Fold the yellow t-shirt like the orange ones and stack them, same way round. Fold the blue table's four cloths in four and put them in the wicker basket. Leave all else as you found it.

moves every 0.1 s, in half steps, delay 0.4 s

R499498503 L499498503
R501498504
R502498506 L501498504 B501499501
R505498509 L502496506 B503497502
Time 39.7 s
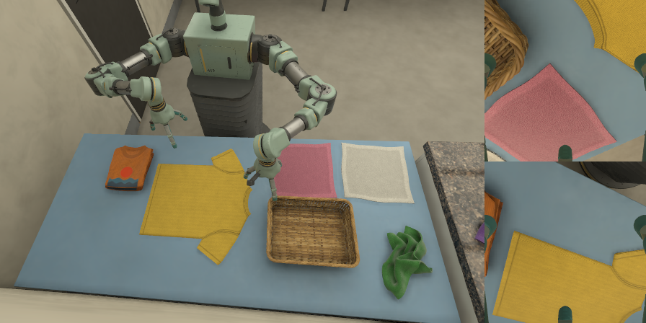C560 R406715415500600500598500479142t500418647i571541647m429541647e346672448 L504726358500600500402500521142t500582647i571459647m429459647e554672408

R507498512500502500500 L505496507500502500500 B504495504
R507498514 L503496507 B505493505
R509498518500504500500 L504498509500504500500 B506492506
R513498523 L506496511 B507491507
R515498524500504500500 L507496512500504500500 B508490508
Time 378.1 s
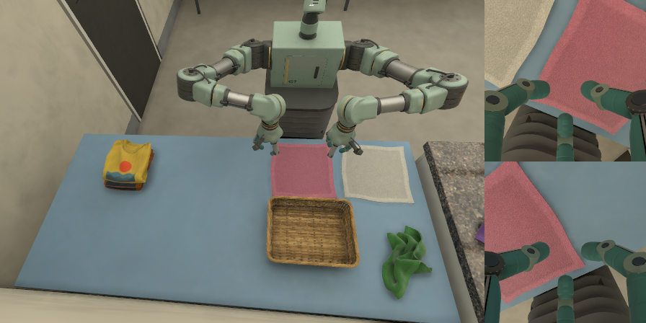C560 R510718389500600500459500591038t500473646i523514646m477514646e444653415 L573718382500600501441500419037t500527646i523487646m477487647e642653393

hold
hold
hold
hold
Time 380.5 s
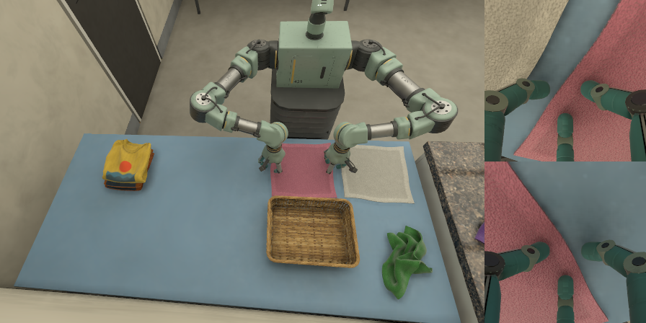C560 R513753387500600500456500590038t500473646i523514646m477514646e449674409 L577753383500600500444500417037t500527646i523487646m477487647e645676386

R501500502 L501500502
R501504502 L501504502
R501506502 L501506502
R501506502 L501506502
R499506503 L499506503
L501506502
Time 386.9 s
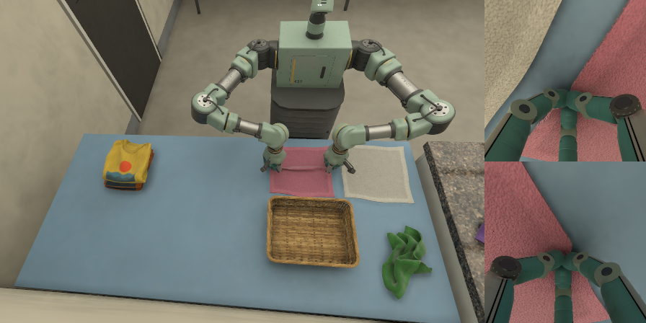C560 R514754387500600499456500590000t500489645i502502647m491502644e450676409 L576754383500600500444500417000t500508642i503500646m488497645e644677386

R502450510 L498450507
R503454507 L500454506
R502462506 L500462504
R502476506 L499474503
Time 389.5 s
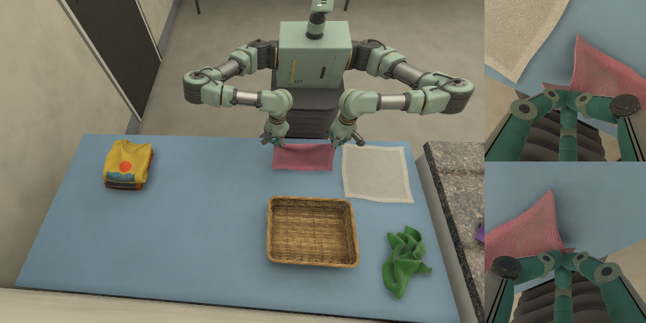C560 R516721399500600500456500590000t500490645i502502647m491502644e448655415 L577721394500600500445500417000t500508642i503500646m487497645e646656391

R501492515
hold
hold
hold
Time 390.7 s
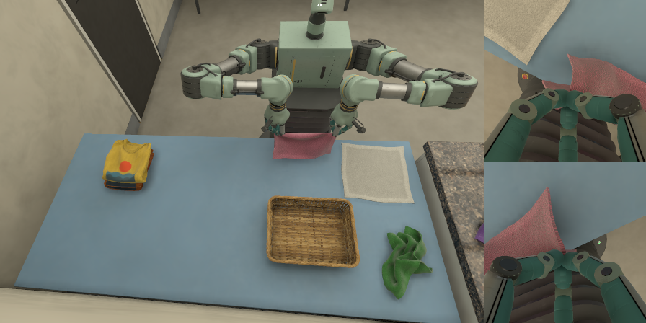C560 R516716408500600501456500590000t500490645i502502647m491502644e447652417 L578716402500600500445501417000t500508642i503500646m487497645e646653392

hold
hold
hold
hold
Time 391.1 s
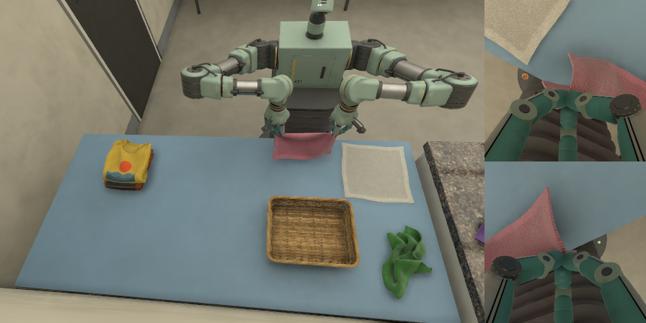C560 R516716408500600501456500590000t500490645i502502647m491502644e447652417 L578716402500600500445501417000t500508642i503500646m487497645e646653392

hold
hold
hold
hold
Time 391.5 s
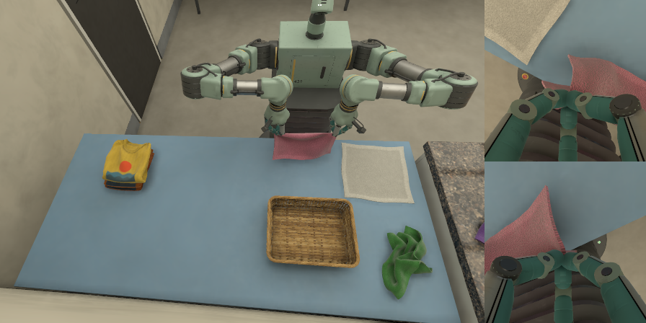C560 R516716408500600501456500590000t500490645i502502647m491502644e447652417 L578716402500600500445501417000t500508642i503500646m487497645e646653392

hold
hold
R501496502506500498500 L500496500506500500500
R502496499516500496500 L499496498515500501500
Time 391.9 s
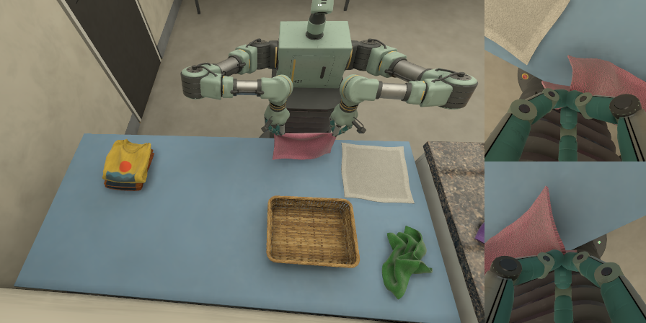C560 R516716408500600501456500590000t500490645i502502647m491502644e447652417 L578716402500600500445501417000t500508642i503500646m487497645e646653392

R500494496526500496500 L499494496525500499500
R500494494533500498500 L500494494533500498500
R499492492540500498500 L499494492539500496500
R499492492542500497500 L501492491544500496500
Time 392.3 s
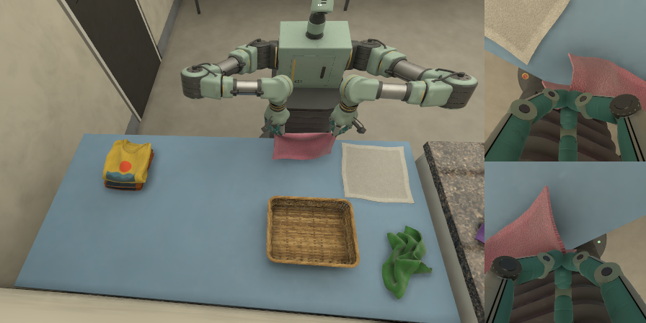C560 R516716408500600502456499590000t500490645i502502647m491502644e447652417 L578716402501600502444502417000t500508642i503500646m487497645e646653392

R499492492545502496500 L499492492544500496500
R499494492545502496500 L499492492544500498500
R499494492544500496500t500525482m533484470 L499494492544500496500
R500494494539500496500 L499494492542500497500
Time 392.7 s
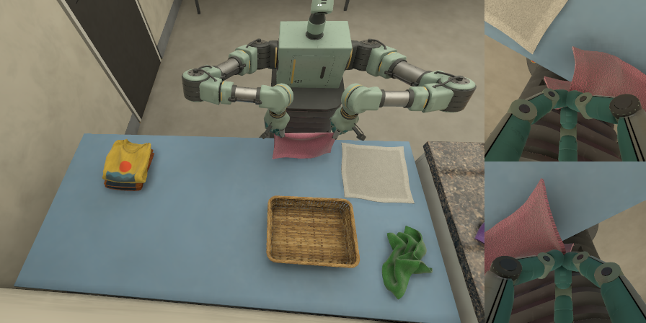C560 R516715407502599517456486588000t500490645i502502647m491502644e448654415 L578715402502599517445515418000t500508642i503500646m487497645e647656391

R500494496535500497500t500522484 L500494494535500497500
R499494496529500498500 L500494496527500498500
R499494498519500499500 L500496500517500500500
hold
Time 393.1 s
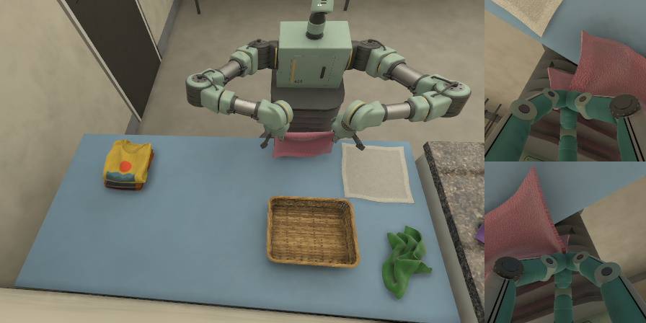C560 R516714406504590543455463581000t500494642i503502647m493501644e450657412 L577714400504590543445538425000t500508642i503500646m488497645e645659389

L501498504504500499500
hold
hold
hold
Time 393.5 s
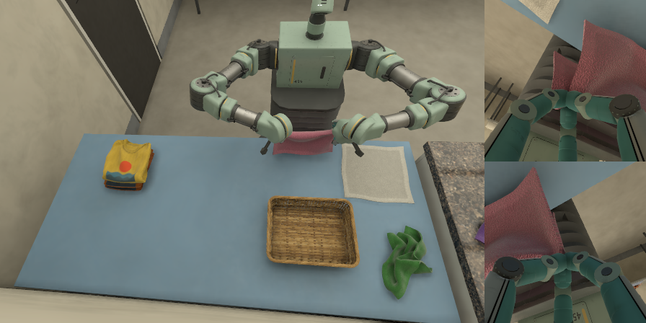C560 R516713405506582557455452575000t500494642i502502647m492501644e453659410 L577714400505583556446549432000t500508642i503500646m488497645e642661388

hold
L499498503
hold
hold
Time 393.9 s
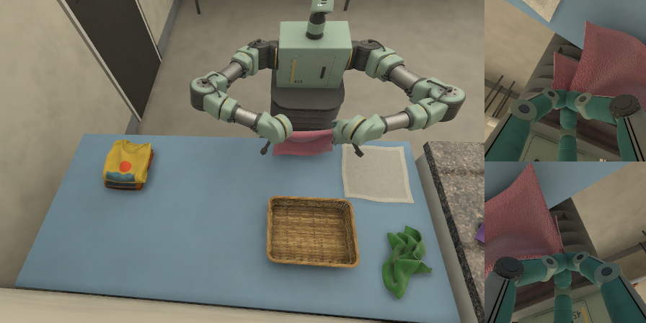C560 R516713405506582557455451575000t500494642i502502647m492501644e453659409 L578714400505582557446550432000t500508642i503500646m488497645e642661387

hold
hold
hold
hold
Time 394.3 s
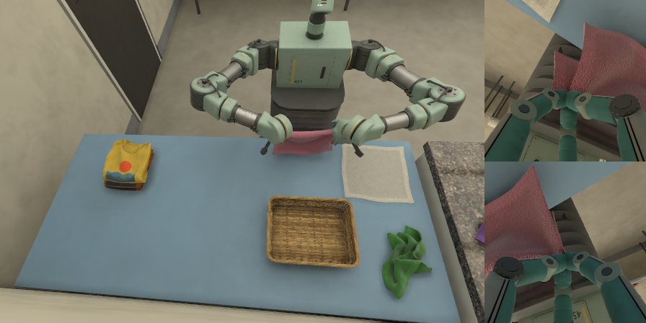C560 R516713405506582557455451575000t500494642i502502647m492501644e453659409 L577714400505582557446550432000t500508642i503500646m488497645e642661387

hold
hold
hold
hold
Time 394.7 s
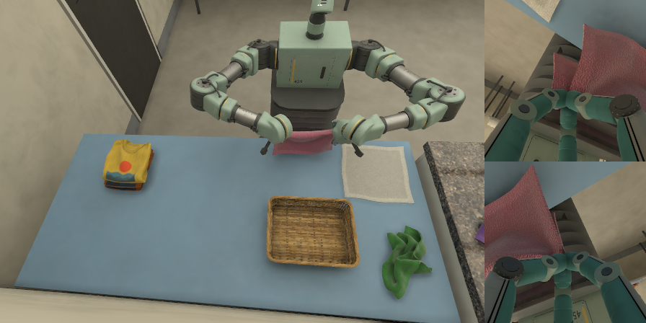C560 R516713405506582557455451575000t500494642i502502647m492501644e453659409 L577714400505582557446550432000t500508642i503500646m488497645e642661387

hold
hold
hold
hold
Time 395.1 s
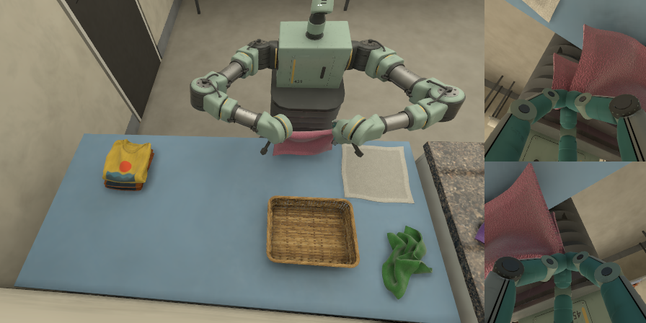C560 R516713405506582557455451575000t500494642i502502647m492501644e453659409 L577714400505582557446550432000t500508642i503500646m488497645e642661387

hold
hold
hold
hold
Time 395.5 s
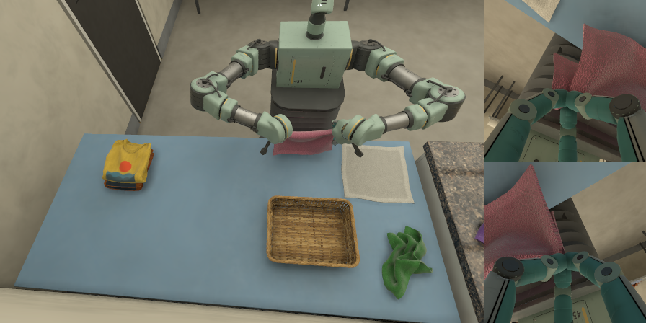C560 R516713405506582557455451575000t500494642i502502647m492501644e453659409 L577714400505582557446550432000t500508642i503500646m488497645e642661387

hold
hold
hold
hold
hold
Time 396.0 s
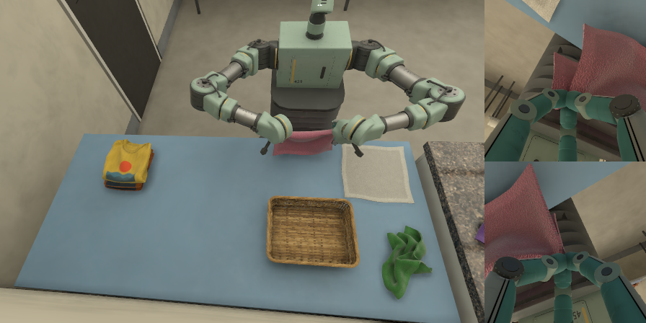C560 R516713405506582557455451575000t500494642i502502647m492501644e453659409 L577714400505582557446550432000t500508642i503500646m488497645e642661387

hold
R502518510 L501516508
R500538506 L501536504
R497558465 L497556463
R492566411 L492566411
R489578369 L488580370
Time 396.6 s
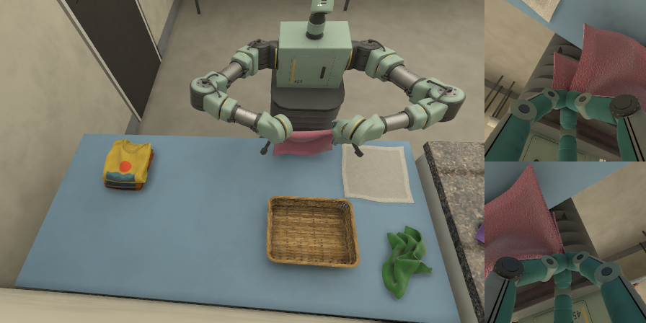C560 R516713405506582557455451575000t500494642i502502647m492501644e453659409 L577714400505582557446550432000t500508642i503500646m488497645e642661387

R488590361 L490590360
R489594380 L492594381
R492590409 L495588408
R493570441 L497570441
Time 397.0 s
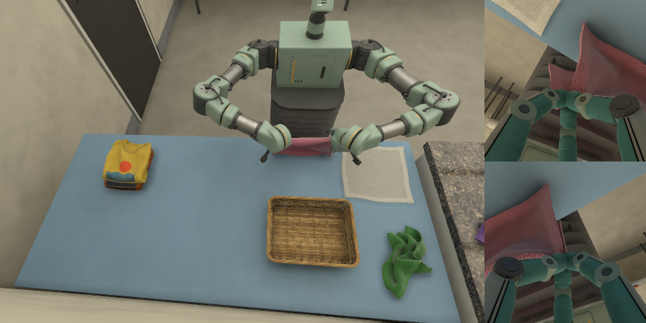C560 R515722399506582557455451575000t500494642i502502647m492501644e455663407 L577722393505582557446550433000t500508642i503500646m488497645e640665386

R496550465 L497550465
R498526484 L498528484
hold
R500502500
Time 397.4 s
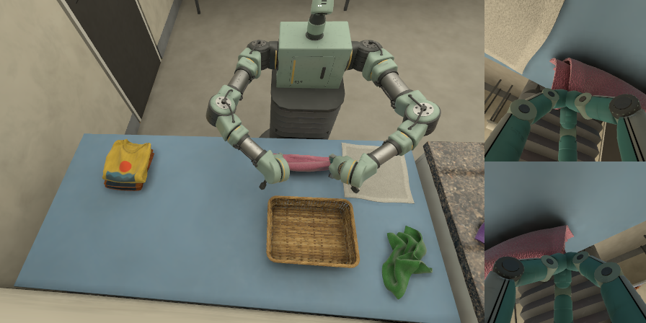C560 R514737379506581558455450574000t500494642i502502647m492501644e466670400 L575737374505582557446551433000t500508642i503500646m488497645e628671382

hold
hold
hold
hold
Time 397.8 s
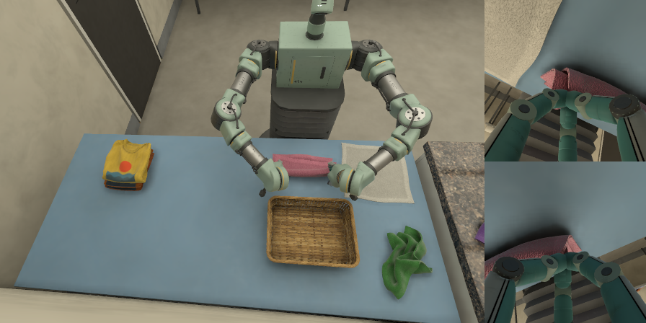C560 R513742376506582557455451575000t500494642i502502647m492501644e470674398 L575742370505582557446550432000t500508642i503500646m488497645e624675381

R501498504494500500500 L501498504494500500500
R501500504485500501500 L501500504485500501500
R501502504475500503500 L501502504477500502500
R501504502469500503500 L501504502469500503500
R500508500465500503500 L500508500465500503500
R499512498460498502500 L499510498461500504500
R499516496460498502500 L499514496461500504500
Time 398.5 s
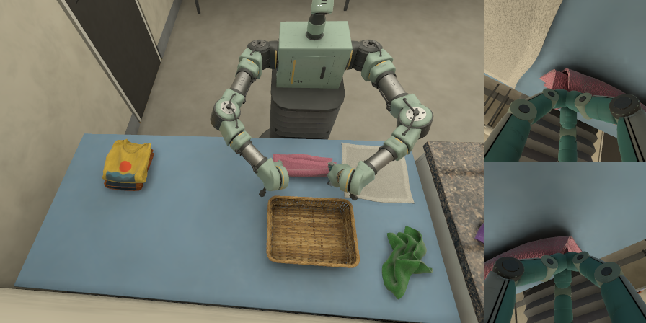C560 R513742376505583555455453576000t500494642i502502647m492501644e469674398 L575742370505584555446548431000t500508642i503500646m488497645e625675381

R500518494460500502500 L500518494461500504500
R501520491463500503500 L499520492461500504500
R500522489465500503500 L498522490463500503500
R500522489469500503500 L498522490469500503500
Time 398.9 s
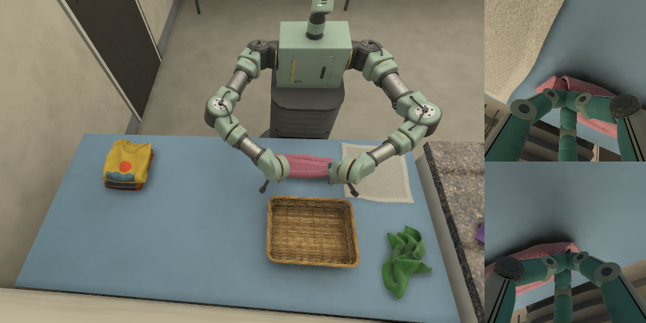C560 R513744375504592539455466583000t500494642i502502647m492501644e463673401 L575744369504592539445535424000t500508642i503500646m488497645e632674382

R498520490473500502500 L498520490475500503500
R500512494 L500512494484500502500
hold
hold
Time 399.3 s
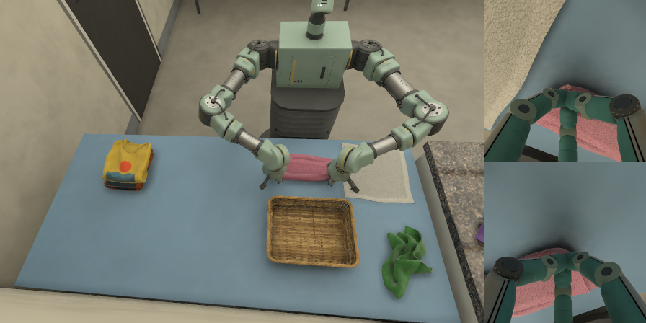C560 R513748373502598519456484588000t500494642i503502647m492501644e458673404 L575748367502598518444516419000t500508642i503500646m488497645e637675384

L501498502
hold
hold
Rt500518488i469481467m529486475 Lt500482488i468516467m533515472
